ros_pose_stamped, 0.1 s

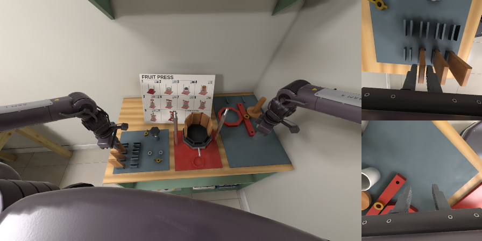R 538 -299 130, 0 0 -100, -87 49 0, 40. L 351 382 112, 0 0 -100, -97 -26 0, 18. Base. Head 11 54. Camera 127 15 728, 57 11 -82, 19 -98 0
right_pose: {position: {x: 0.5382, y: -0.2991, z: 0.1296}, orientation: {x: -0.504, y: 0.864, z: 0.000, w: 0.002}}
right_gripper: {position: 0.0399}
left_pose: {position: {x: 0.3506, y: 0.3822, z: 0.1122}, orientation: {x: 0.794, y: -0.608, z: 0.000, w: 0.000}}
left_gripper: {position: 0.0176}
base: {forward: 0.0000, left: 0.0000, turn_left: 0.000}
head: {pan: 0.196, tilt: 0.950}

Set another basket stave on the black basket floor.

right_pose: {position: {x: 0.5381, y: -0.2991, z: 0.1296}, orientation: {x: -0.504, y: 0.864, z: 0.000, w: 0.002}}
left_pose: {position: {x: 0.3503, y: 0.3822, z: 0.1124}, orientation: {x: 0.794, y: -0.608, z: 0.001, w: -0.001}}
left_gripper: {position: 0.0000}
